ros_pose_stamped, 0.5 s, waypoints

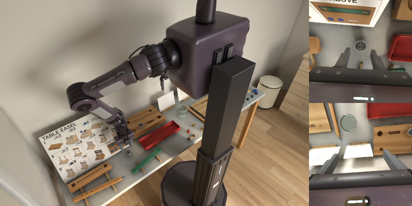R 367 -73 1032, 0 0 -100, 0 100 0, 110. L 247 357 833, -1 0 -100, -1 -100 0, 50. Base. Camera -460 570 1797, 64 -39 -66, -57 -82 -7
right_pose: {position: {x: 0.3668, y: -0.0726, z: 1.0325}, orientation: {x: 0.000, y: -1.000, z: 0.001, w: 0.001}}
right_gripper: {position: 0.1100}
left_pose: {position: {x: 0.2468, y: 0.3573, z: 0.8327}, orientation: {x: -1.000, y: 0.003, z: 0.003, w: 0.001}}
left_gripper: {position: 0.0498}
base: {forward: 0.0000, left: 0.0000, turn_left: 0.000}

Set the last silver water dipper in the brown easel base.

right_pose: {position: {x: 0.3675, y: -0.0732, z: 1.0323}, orientation: {x: 0.000, y: -1.000, z: 0.000, w: 0.001}}
left_pose: {position: {x: 0.2486, y: 0.3565, z: 0.7838}, orientation: {x: -1.000, y: -0.002, z: -0.005, w: 0.002}}
